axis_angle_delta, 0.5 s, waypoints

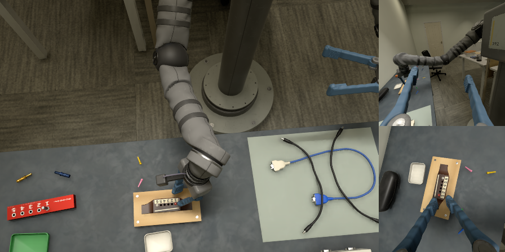R 706 -289 65, 22 -29 -93, -91 -40 -9, 22. L 442 102 295, -20 -98 -7, -93 21 -29, 124. Camera 815 -258 1001, -33 0 -95, 5 100 -1

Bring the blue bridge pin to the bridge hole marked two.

right position: -6.0 5.6 -0.5; rotation: 0.43 0.06 -0.90 41.2
left position: 0.0 0.0 0.0
